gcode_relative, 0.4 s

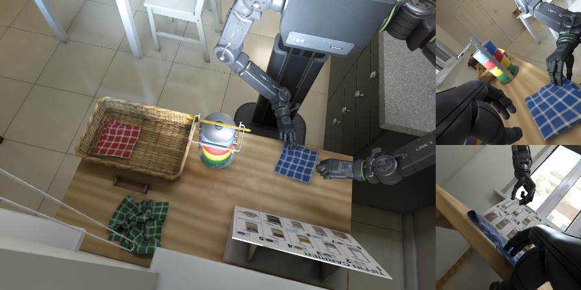R 271 33 -9, 63 23 -74, 70 25 67, 49, tips 13 10 105, 20 72 105, 5 72 105, -9 34 56, -18 33 50. L 423 138 142, -1 -14 -99, 10 98 -14, 20, tips 13 -23 105, 20 -56 105, 5 -56 105, -8 -34 56, -18 -33 50. Base. Camera 841 -185 1069, -42 -5 -91, -22 97 4

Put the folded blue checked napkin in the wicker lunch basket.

T1 G91 G1 X-4.9 Y1.7 Z5.0 A0.0 B0.0 C0.0 S34.2
T1 M100 (thumb) 0.1 1.4 0.0
T1 M100 (index) 0.1 -6.7 0.0
T1 M100 (middle) 0.0 -6.3 0.1
T2 G91 G1 X0.0 Y0.0 Z0.0 A0.0 B0.0 C0.0 S19.9
